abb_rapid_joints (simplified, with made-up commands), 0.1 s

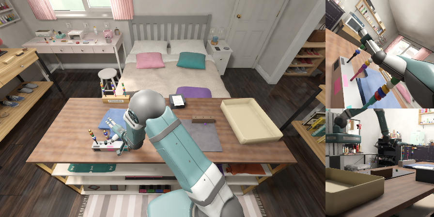R joints -36 49 116 -49 0, 525 369 948, 38 27 -88, 71 52 47, 90, tips 117 43 38, 27 142 98, 4 153 102. Torso joints 725. Base. Head -8 47. Camera -7 162 1680, 69 -10 -71, -14 -99 0
MoveAbsJ [-36.1,49.0,115.8,-49.0,0.3], v10, fine, tool0;
g_MoveTo 89.9;
Set_thumb [117.5,42.8,38.0];
Set_index [26.5,142.5,98.3];
Set_middle [4.3,153.0,102.1];
Set_torso [725.0];
Set_base [0.0,0.0,0.0];
Set_head [-8.0,46.5];

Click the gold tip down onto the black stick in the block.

MoveAbsJ [-36.0,49.0,115.8,-49.0,0.7], v10, fine, tool0;
g_MoveTo 89.5;
Set_thumb [117.6,43.2,37.7];
Set_middle [4.4,153.0,102.1];
